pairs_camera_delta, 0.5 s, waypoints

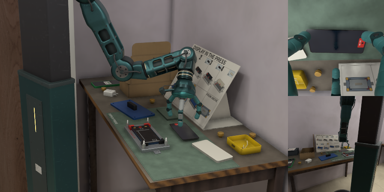R 154 85 1721, -2 94 33, 22 -32 92, 105, tips 0 -61 153, 53 31 153, -53 31 152. Base. Camera 731, 2 -94 -34

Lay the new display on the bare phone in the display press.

position x=-6 y=+51 z=+21 rotation rx=+0.4 ry=+1.2 rz=+0.2 grip=+1 thumb thumb_x=+0 thumb_y=+0 thumb_z=+0 index index_x=+0 index_y=+0 index_z=+0 middle middle_x=-1 middle_y=+0 middle_z=+0
